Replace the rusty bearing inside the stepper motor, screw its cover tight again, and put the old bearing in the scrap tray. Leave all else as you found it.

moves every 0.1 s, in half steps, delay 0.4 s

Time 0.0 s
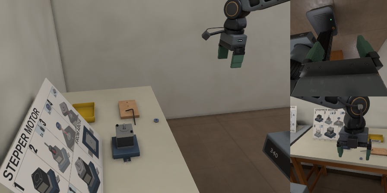C528 R578579472500600500482500598094e629504408

hold
B502500496
B507500487
B514500473
B520499459
B525499448
R500500502 B530498440
B534498434
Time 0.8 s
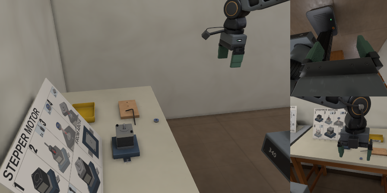C528 R578579474500600500485500599094e626504408

B537498429
B538497428
B537497427
R502500500 B535498431
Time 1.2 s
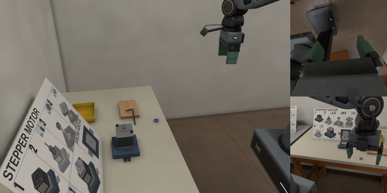C528 R580579485500600500504500600094e615504411

R502500500 B533498438
B529498444
B524499454
B518499466
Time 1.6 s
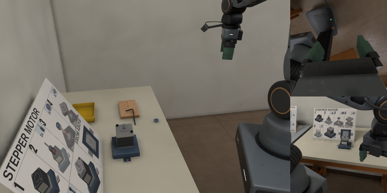C528 R584579499500600500528500596094e601504418

B512499478
R500500500 B505499490
R498500500
hold
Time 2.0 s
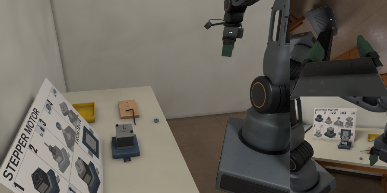C528 R588579506500600500540500591094e593504424

hold
R479504481500510500460 B500500500
R458508459500520500460
R442510444500528500460
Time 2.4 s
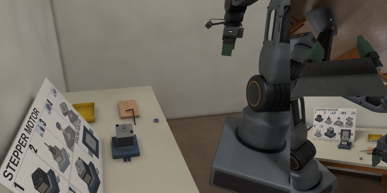C528 R588579506500600500541500591094e592504424

R433510439500532500460
R428512435498534500460
R428512433498536502460
R430512433500536502460
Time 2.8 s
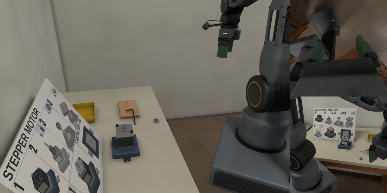C528 R580581498500600500553499585081e592503418

R430512433500534500461
R428512433498534500500
R428512435498534500500
R428512435498534502500
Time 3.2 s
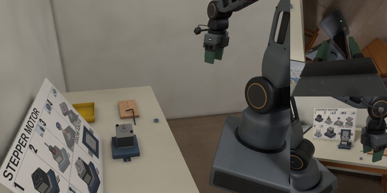C528 R564583484500600501574499568045e594503410

R428512433498536502500
R428512433500536500500
R428512435500534500500
R428514435498534502500
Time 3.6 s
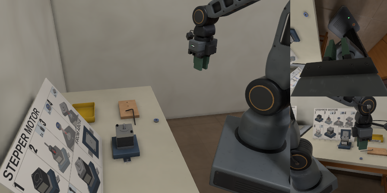C528 R548586469501600500589499546015e597503408

R428516435498534502500
R428516435498536502500
R426516436498536500500
R426516436498534500500
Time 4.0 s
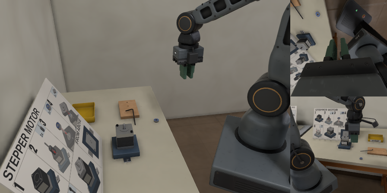C528 R532589455501600501598499521015e596503411

R428518435500534502500
R428518433500536502500
R426518434498536500500
R426518436498534500500
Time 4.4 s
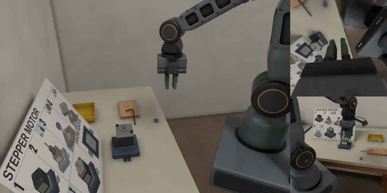C528 R514593438501600500600499491015e587503414

R428518435500534502500
R428518435500534502500
R429518437498534500500
R440516448498528500500
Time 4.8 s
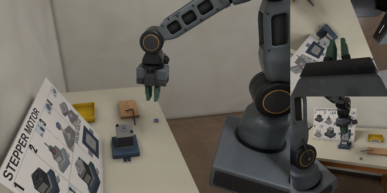C528 R500597425501600500595499468015e574505415

R456512460500522502500
R475506479500512502500
R491502493
hold
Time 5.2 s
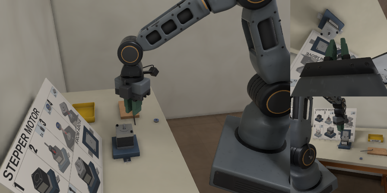C528 R485600412501600500584499446015e561510412

hold
R505512509498528500500
R510524517498556500500
R513530518500566500500
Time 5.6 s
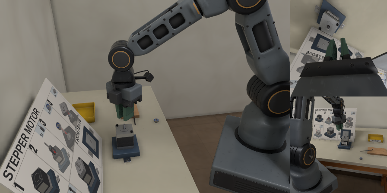C528 R482601409500600500581500441015e558511411

R510532515502566500500
R510532513500564500500
R508528513500556500500
R505516507500534500500
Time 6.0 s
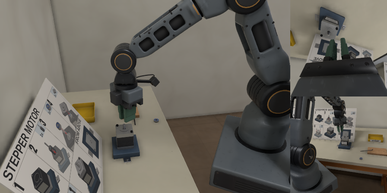C528 R484606412500600500557500418015e558511412

hold
R500500500
hold
R500502500
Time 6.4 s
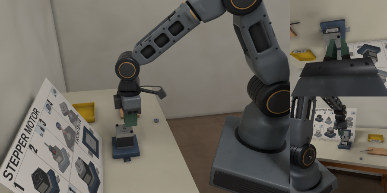C528 R486611414500600500520500402015e556512413

R502516500
R502530500
R500528500
R500518500
R502512500
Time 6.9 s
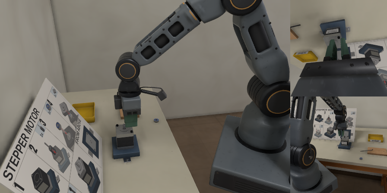C528 R486612414500600500520500402015e555513413

R500510500500500500485
R500506500
R500504500
hold
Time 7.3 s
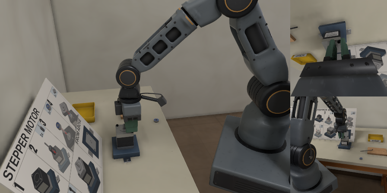C528 R486618414500600500520500402015e553514413

hold
hold
hold
R500500500500450500500
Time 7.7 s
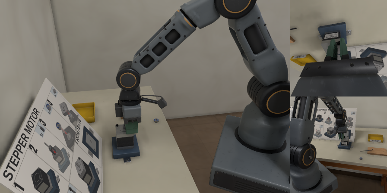C528 R486619414500600500520500402007e552514413

R500500500500400500500
R500500500500386500500
R500500500500384502500
R500500500500384502500
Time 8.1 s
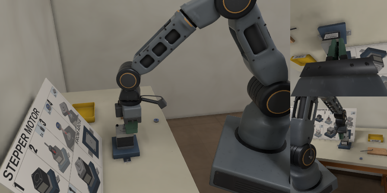C528 R486619414500600500535500406006e552514413

R500500500500384500500
R500500500500384500500
R500500502500384500500
R500500502500384500500
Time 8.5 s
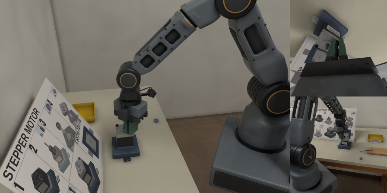C528 R486619414499600500595500468006e553514413

R498500500500384500500
R498500500500382500500
R498500500500382500500
R498500500500384500500
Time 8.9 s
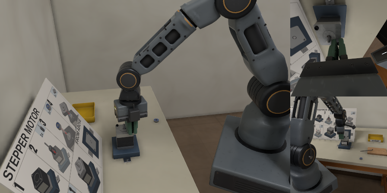C528 R486619414500600500578500563006e552514413

R498500500500384500500
R498500500500384500500
R498500500498384502500
R498500500498384502500
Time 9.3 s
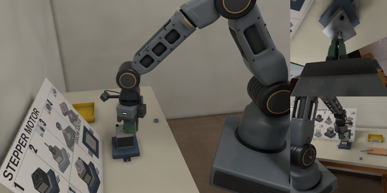C528 R486619414501600500510500600006e552514413

R498500500500384500500
R498500500500382500500
R498500500500382502500
R500500500500384502500
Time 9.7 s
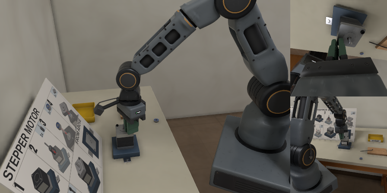C528 R486619414500600500429500570006e552514413

R500500500500384500500
R500500500500384500500
R500500500500384500500
R500500500500382500500
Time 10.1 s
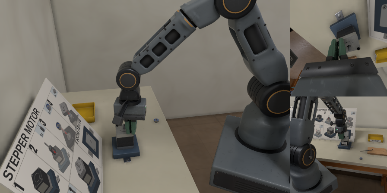C528 R486619414500600500403500477006e552514413

R500500500500390500510
R500500500498432500508
R500500500498476500500
R500500500500494500500
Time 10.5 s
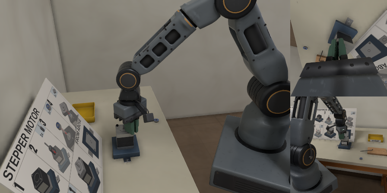C528 R486619414500600501448500415006e552514413

hold
hold
hold
hold
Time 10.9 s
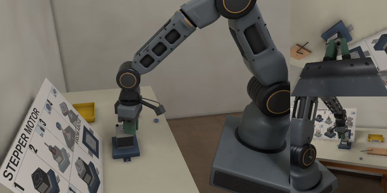C528 R486619414500600500477500403014e552514413

hold
R500500500500550500500
R500500500500600500500
R500500500500616500500
R500500502500618500500
R500500502500618500500
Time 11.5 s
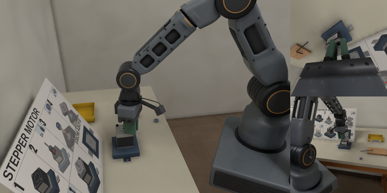C528 R486619414500600500472500404014e552514413

R500500500500616500500
R500500500500616498500
R500500500500618498500
R500500500502618500500
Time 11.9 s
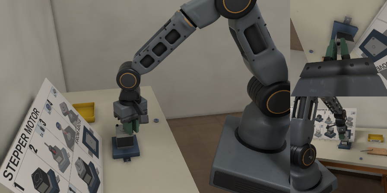C528 R486619414500600500408500461014e552514413

R500500500502616500500
R500500500500616500500
R500500500500618500500
R500500500500618500500
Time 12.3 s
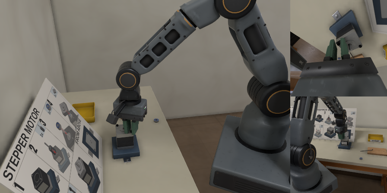C528 R486619414500600500412500548014e552514413

R500500500500616500500
R500500500500616500500
R500500500500616500500
R500500500500616500500
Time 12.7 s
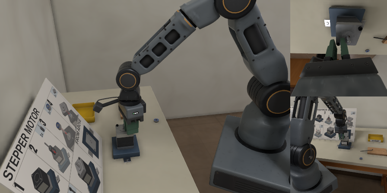C528 R486619414500600500483500599014e552514413

R500500500500618500500
R500500500500618500500
R500500500500616500500
R500500500500616500500
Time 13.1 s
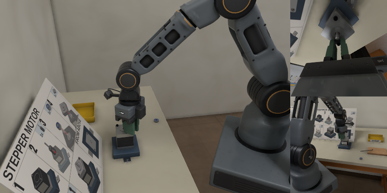C528 R486619414500600500566500575014e552514413

R500500500500618500500
R500500500500618500500
R500500500500616500500
R500500500500616500500
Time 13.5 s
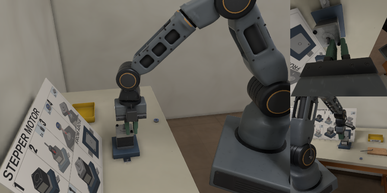C528 R486619414500600500600500495014e552514413

R500500500500608500486
R500500500500566500500
R500500500500512500500
R500500500500450500500
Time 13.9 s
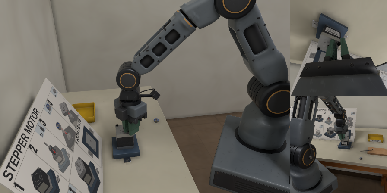C528 R486619414500600500558500418014e552514413

R500500500500404500500
R500500502500386500500
R500500502500384500500
R500500502500384500500
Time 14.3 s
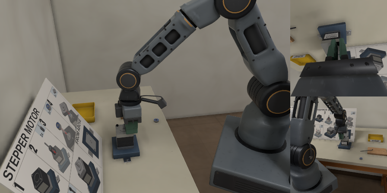C528 R486619414500600500529500404007e552514413

R500500502500384500500
R500500502500384500500
R500500502500384500500
R498500502500384500500
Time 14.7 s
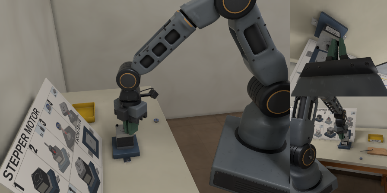C528 R486619414500600500591500459007e552514413

R498500502500382500500
R498500502500382502500
R498500502498384502500
R498500500500384500500
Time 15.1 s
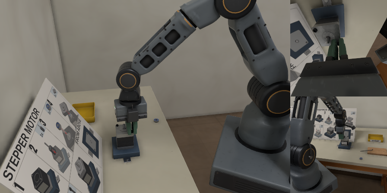C528 R486619414500600500584500555007e552515413

R498500500500384500500
R498500500500384500500
R498500500500384500500
R498500500500384500500
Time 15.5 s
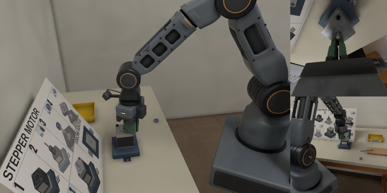C528 R486619414500600500520500598007e552514413

R498500500500384502500
R498500500498384502500
R498500500498384500500
R498500500500384500500
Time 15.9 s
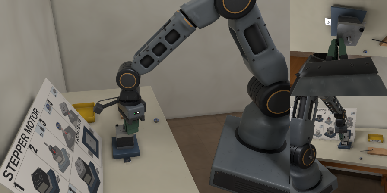C528 R486619414501600500436500577007e552515413

R500500500500384500500
R500500500500384502500
R500500500500384502500
R500500500500384500500
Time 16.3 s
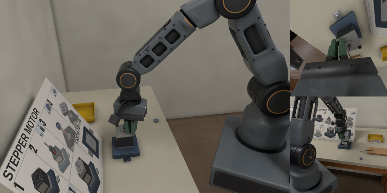C528 R486619414500600500401500487007e552514413

R500500500500392500510
R500500500500432500507
R500500500500474500500
R500500500500494500500
